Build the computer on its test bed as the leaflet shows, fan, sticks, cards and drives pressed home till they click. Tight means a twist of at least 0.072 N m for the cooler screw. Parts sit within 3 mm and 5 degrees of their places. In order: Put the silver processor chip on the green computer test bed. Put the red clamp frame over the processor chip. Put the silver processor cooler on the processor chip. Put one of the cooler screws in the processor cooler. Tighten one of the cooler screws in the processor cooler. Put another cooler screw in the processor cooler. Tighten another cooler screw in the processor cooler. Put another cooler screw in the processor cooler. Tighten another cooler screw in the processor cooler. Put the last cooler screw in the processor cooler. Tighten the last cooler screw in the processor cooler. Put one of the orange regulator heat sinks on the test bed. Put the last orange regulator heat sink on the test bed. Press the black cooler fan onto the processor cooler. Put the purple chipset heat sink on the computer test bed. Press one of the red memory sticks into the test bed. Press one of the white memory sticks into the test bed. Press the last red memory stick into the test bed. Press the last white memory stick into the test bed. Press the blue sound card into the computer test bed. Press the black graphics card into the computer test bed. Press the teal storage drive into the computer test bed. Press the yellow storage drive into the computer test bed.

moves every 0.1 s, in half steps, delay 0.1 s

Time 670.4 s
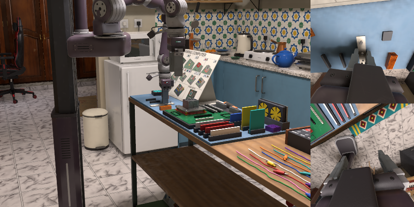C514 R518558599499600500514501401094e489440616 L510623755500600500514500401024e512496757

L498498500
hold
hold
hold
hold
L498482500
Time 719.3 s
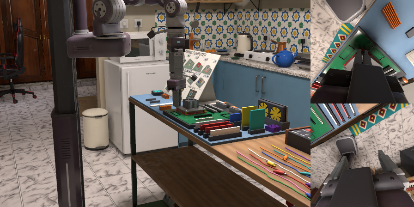C514 R518558599499600501514501401094e489440617 L523615704500600500556500583008e515488708

L498500502500548500500
L498500502500590498500
L498500502500612498500
L498500502502616500500
L496500501502614500500
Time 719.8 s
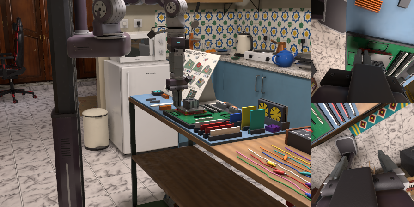C514 R518558599499600501514501401094e489440617 L523615704500600499595500530008e514488708

L496500501502612498500
L494500501500614498500
L494500501500614500500
L493500504502614500500
L493500504502614500500
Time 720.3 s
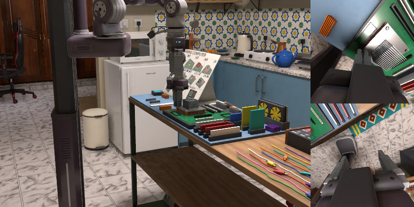C514 R518558599499600501514501401094e489440617 L524615704500600500573499431008e514488708

L491500504502614500500
L491500506500614502500
L491500506502614502500
L491500506502614500500
L491498508502614500500
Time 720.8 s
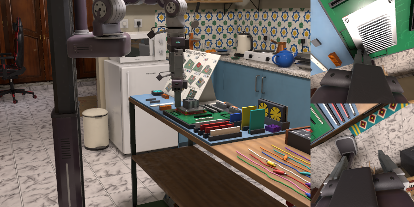C514 R518558599499600501514501401094e488440617 L524615703500600500475500403008e514488708

Re504502499 L491498508500614500500e493500504
Re504500497 L492498510500614502500e489502506
Re505500497 L492498510503614504500e489504506
L492498510503614504500e493502506
Re498504500 L494498509503612504500e493504506
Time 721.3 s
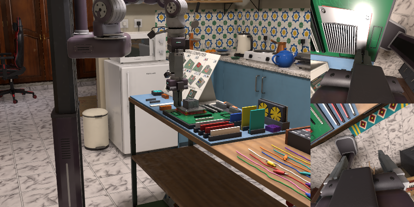C514 R518558598499600501514501401094e489440617 L524616703502600500403501475008e513488708

L494498511503614504500e493502504
L494498511503614504500e493502504
L496498511503614504500e495502505
L496498511503608504500e493502506
Re505502497 L496498511503586504500e489504506
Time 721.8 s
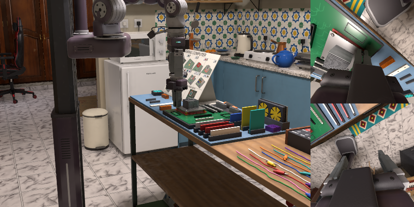C514 R518558599499600501514501401094e489440617 L523616703502600499431502572008e513488708

L498498511503560504510e489504506
Re504502497 L498498509503532504505e491504506
Le495500503
hold
hold
